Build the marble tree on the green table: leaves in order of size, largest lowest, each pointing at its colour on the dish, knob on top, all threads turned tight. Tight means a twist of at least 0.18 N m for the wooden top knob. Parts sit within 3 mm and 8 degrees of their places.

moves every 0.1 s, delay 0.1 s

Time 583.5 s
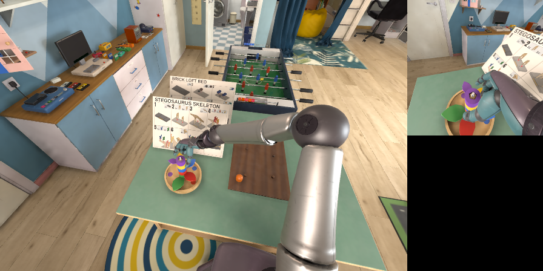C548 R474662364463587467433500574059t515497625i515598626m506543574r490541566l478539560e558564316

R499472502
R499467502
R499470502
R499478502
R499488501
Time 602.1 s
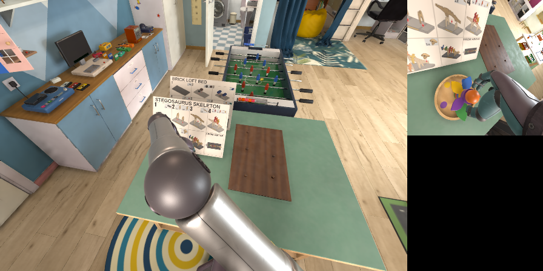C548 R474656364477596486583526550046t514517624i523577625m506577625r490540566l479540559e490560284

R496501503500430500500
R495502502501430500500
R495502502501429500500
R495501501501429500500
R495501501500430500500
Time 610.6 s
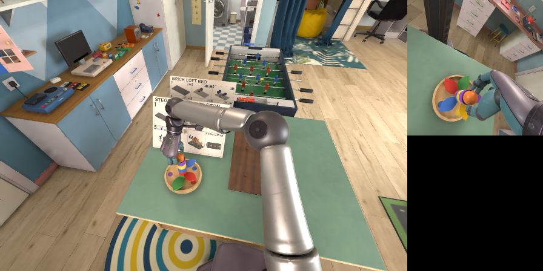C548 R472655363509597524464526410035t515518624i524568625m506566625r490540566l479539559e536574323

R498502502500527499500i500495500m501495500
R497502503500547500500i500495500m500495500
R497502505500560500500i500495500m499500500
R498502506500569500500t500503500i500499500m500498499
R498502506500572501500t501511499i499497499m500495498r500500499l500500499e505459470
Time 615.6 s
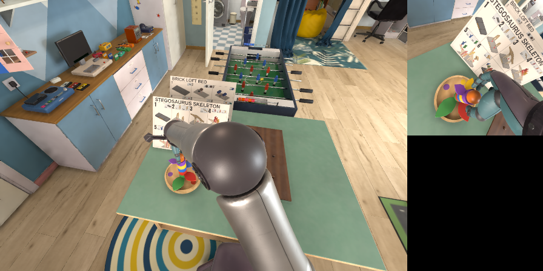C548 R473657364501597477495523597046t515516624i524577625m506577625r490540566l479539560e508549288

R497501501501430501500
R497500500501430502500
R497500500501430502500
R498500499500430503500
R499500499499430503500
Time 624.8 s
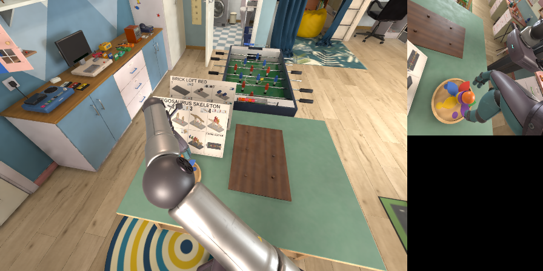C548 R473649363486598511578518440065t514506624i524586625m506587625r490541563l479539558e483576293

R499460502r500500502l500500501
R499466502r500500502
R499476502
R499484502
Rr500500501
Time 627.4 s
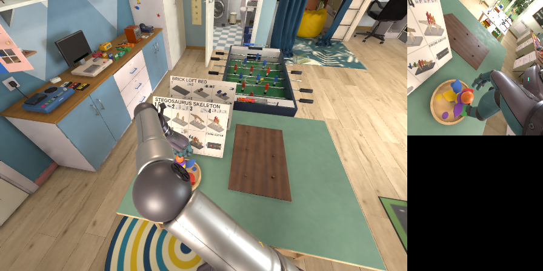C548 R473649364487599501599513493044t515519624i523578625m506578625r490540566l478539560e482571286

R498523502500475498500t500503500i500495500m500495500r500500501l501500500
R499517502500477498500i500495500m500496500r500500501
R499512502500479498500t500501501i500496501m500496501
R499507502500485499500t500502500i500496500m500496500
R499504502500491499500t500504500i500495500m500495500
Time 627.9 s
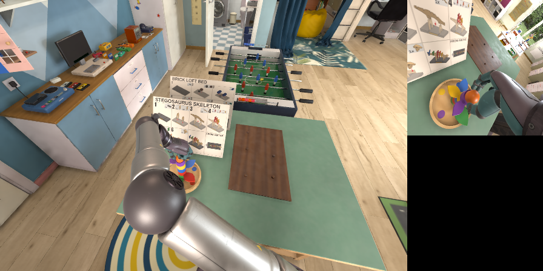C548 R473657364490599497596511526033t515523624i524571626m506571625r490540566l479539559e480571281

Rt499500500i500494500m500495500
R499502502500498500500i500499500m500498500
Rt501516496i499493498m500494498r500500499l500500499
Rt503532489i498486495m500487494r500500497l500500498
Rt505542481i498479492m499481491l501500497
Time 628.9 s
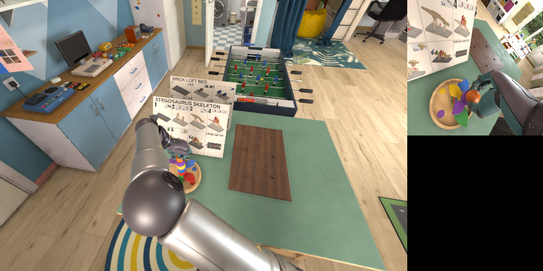C548 R473657364490599497596510527025t514527624i525566625m505567625r491540561l480539555e480570281

R500504500500529500500
R499504500500531500500
R499504499499530500500t510540481m498479490r499501498l500501499
R499504499499526500500
R499504498499520501500t515540481i496481493m498478490l500501499
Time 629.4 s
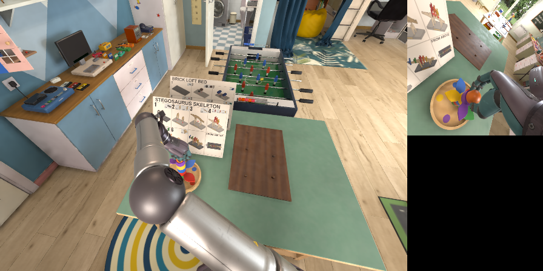C548 R473657364490599502599510489024t508527623i525564625m507568625r490540558l479540552e479576286

hold
Rt517540481r500502499l500501499
R499503499499503500500
Rt518541480l500501499
hold
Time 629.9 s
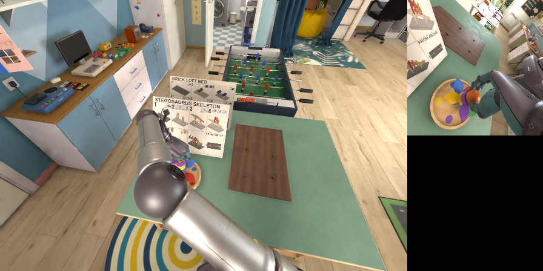C548 R473657364490599503597511476024t508527623i526563625m508568625r490542556l478541551e479578289

hold
R499503499499498500500t515532488i496485495m498483493
R499503499499495500500t505511497i498495498m499494498
R499502499499491500500t500499500i500501500m500501500
R499501500499490500500t500497500i500503500m500503500
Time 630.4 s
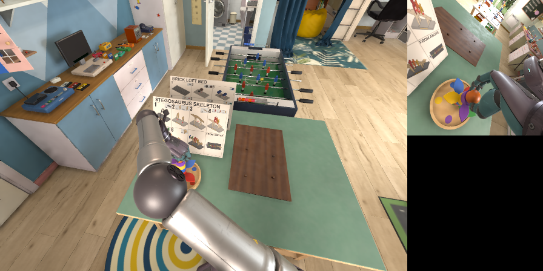C548 R473657364490599502597510479025t509526623i526564625m508568625r490542556l478541551e479578289

R499499500500491500500t500496500i500505500m500505500
R499497501500494500500t502484500i501517500m500516500r500500503l501498502
R499493502t504481500i498522499m499517500r500499504l501498505
R499489502t504487501i497515500m499511500r500500505l500499504
R499480502t503495500i497505500r500500504l500499503
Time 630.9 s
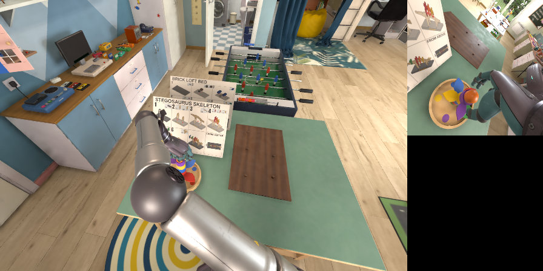C548 R473655363490599501599510488062t512508624i526585625m507585625r490542560l479539554e479576287

R499471502t502500500m499500500r500500503l500501503
R499462502l500500503
R499458502r500500502
R499460502l500500502
R499466502r500499501l501500501
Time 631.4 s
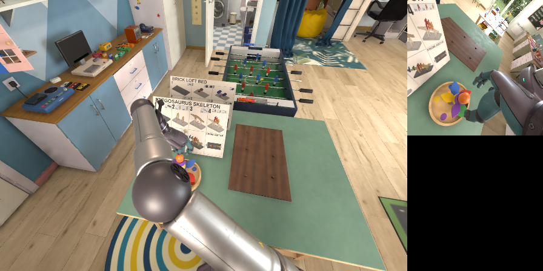C548 R473642363490599501599510488065t515507624i524587625m506587625r490542564l478539558e482571286

R499475502r500499501l501500501
R499485502r500499501
R499493502r500499501
R499498502
hold
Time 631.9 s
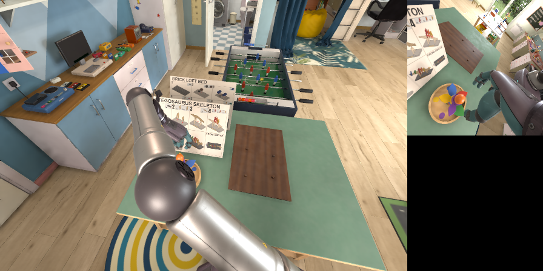C548 R473633363490599501599510488065t515507624i524587625m506587625r490540565l479539559e484568285

hold
hold
hold
hold
hold
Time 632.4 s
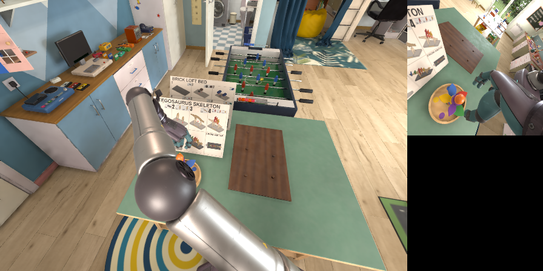C548 R473633363490599501599510488065t515507624i524587625m506587625r490540566l479539559e484568285

hold
hold
hold
hold
hold
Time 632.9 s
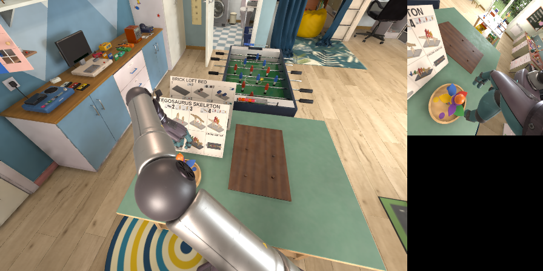C548 R473633363490599501599510488065t515507624i524587625m506587625r490540566l479539559e484568285

done
